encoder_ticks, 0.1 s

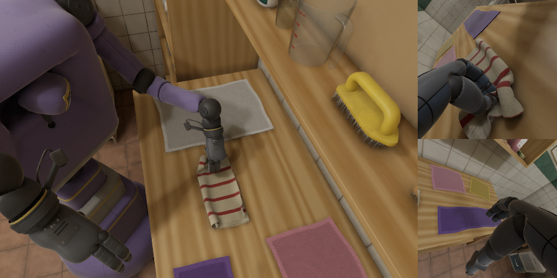R joints 97 41 -81 109 -118 86 -113, 526 -167 335, 0 0 -100, 100 0 0, 83, tips 17 -11 104, 26 92 107, 7 92 107. L joints 22 18 -8 84 44 -71 -41, 516 242 16, 1 -1 -100, -70 72 -1, 0, tips 16 -30 105, 26 -45 106, 7 -45 106. Torso joints 407. Camera 760 -191 821, -31 52 -80, 86 51 0
3150,2516,1131,3293,704,3022,765,83,17,-11,104,26,92,107,7,92,107,2304,2250,1953,3003,2547,1238,1576,0,16,-30,105,26,-45,106,7,-45,106,407

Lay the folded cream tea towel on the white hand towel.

3151,2515,1131,3292,705,3023,765,83,17,-11,104,26,92,107,7,92,107,2302,2250,1953,2997,2547,1241,1573,0,22,-65,85,26,-22,90,7,-32,99,407
